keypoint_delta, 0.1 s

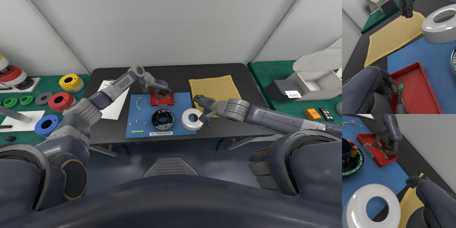R 159 545 292, -1 100 -1, -39 0 92, 96, tips 15 -37 106, 21 130 107, 4 130 108, -13 131 104, -30 123 86. L -47 612 454, 9 99 -9, -97 6 -23, 10, tips 17 -29 106, 17 -65 108, 6 -44 74, -10 -41 65, -22 -39 59. Base. Head -3 62. Camera 1370, 0 88 47, 100 0 0

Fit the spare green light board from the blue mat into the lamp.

R500500500t500500499m500501499r500500500l499503496 L499478500497500499505499501t500500500i500499500m500500500r500500500l500500500 B500500500 E500499
